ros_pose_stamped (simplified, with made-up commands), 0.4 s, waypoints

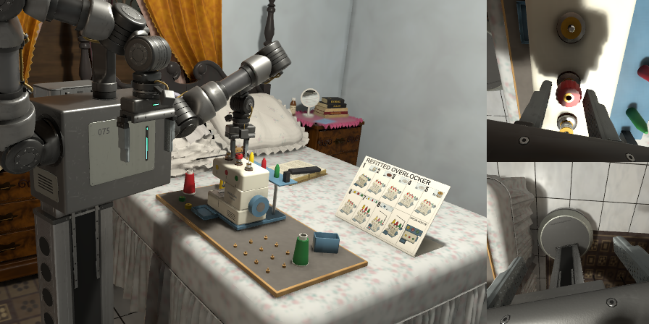R 373 -110 1222, 0 0 -100, 0 -100 0, 110. L 14 660 976, 0 0 -100, 46 89 0, 41. Base. Camera 1148 -764 1529, -58 75 -30, 77 63 7
right_pose: {position: {x: 0.3728, y: -0.1102, z: 1.2219}, orientation: {x: 1.000, y: 0.000, z: -0.001, w: 0.000}}
right_gripper: {position: 0.1100}
left_pose: {position: {x: 0.0144, y: 0.6599, z: 0.9764}, orientation: {x: 0.239, y: 0.971, z: 0.001, w: 0.002}}
left_gripper: {position: 0.0408}
base: {forward: 0.0000, left: 0.0000, turn_left: 0.000}

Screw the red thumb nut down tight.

right_pose: {position: {x: 0.3728, y: -0.1103, z: 1.2219}, orientation: {x: 1.000, y: 0.000, z: -0.001, w: 0.000}}
left_pose: {position: {x: 0.0152, y: 0.6595, z: 0.9772}, orientation: {x: -0.187, y: 0.982, z: 0.001, w: 0.001}}
left_gripper: {position: 0.0228}
